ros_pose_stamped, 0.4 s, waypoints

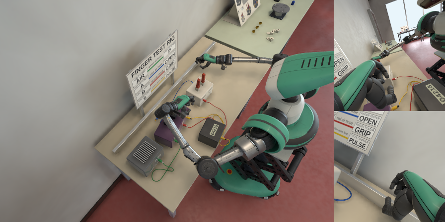R 686 -162 75, 54 44 -72, 71 21 67, 11, tips 17 28 106, 17 66 107, 7 44 74, -10 40 66, -21 39 60. L 436 261 242, -31 -40 -86, -22 91 -35, 11, tips 17 -28 106, 17 -66 108, 7 -44 74, -10 -40 66, -21 -39 60. Base. Camera 109 786 1185, 38 -38 -85, -76 -65 -5
right_pose: {position: {x: 0.6858, y: -0.1625, z: 0.0753}, orientation: {x: 0.513, y: 0.771, z: 0.360, w: 0.109}}
right_gripper: {position: 0.0113}
right_thumb: {thumb_x: 0.0170, thumb_y: 0.0283, thumb_z: 0.1060}
right_index: {index_x: 0.0174, index_y: 0.0656, index_z: 0.1075}
right_middle: {middle_x: 0.0066, middle_y: 0.0436, middle_z: 0.0744}
right_ring: {ring_x: -0.0097, ring_y: 0.0400, ring_z: 0.0658}
right_little: {little_x: -0.0215, little_y: 0.0389, little_z: 0.0598}
left_pose: {position: {x: 0.4362, y: 0.2610, z: 0.2423}, orientation: {x: 0.076, y: -0.962, z: 0.195, w: 0.177}}
left_gripper: {position: 0.0115}
left_thumb: {thumb_x: 0.0170, thumb_y: -0.0282, thumb_z: 0.1059}
left_index: {index_x: 0.0173, index_y: -0.0657, index_z: 0.1082}
left_middle: {middle_x: 0.0066, middle_y: -0.0437, middle_z: 0.0743}
left_ring: {ring_x: -0.0098, ring_y: -0.0403, ring_z: 0.0661}
left_little: {little_x: -0.0214, little_y: -0.0390, little_z: 0.0596}
base: {forward: 0.0000, left: 0.0000, turn_left: 0.000}

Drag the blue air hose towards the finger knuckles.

right_pose: {position: {x: 0.6971, y: -0.1425, z: 0.0584}, orientation: {x: 0.392, y: 0.844, z: 0.351, w: 0.103}}
right_index: {index_x: 0.0173, index_y: 0.0654, index_z: 0.1075}
right_middle: {middle_x: 0.0066, middle_y: 0.0436, middle_z: 0.0746}
right_ring: {ring_x: -0.0097, ring_y: 0.0400, ring_z: 0.0659}
right_little: {little_x: -0.0213, little_y: 0.0389, little_z: 0.0599}
left_pose: {position: {x: 0.4360, y: 0.2612, z: 0.2421}, orientation: {x: 0.076, y: -0.962, z: 0.195, w: 0.177}}
left_thumb: {thumb_x: 0.0169, thumb_y: -0.0282, thumb_z: 0.1059}
left_index: {index_x: 0.0168, index_y: -0.0661, index_z: 0.1081}
left_middle: {middle_x: 0.0066, middle_y: -0.0438, middle_z: 0.0735}
left_ring: {ring_x: -0.0099, ring_y: -0.0405, ring_z: 0.0655}
left_little: {little_x: -0.0210, little_y: -0.0391, little_z: 0.0588}
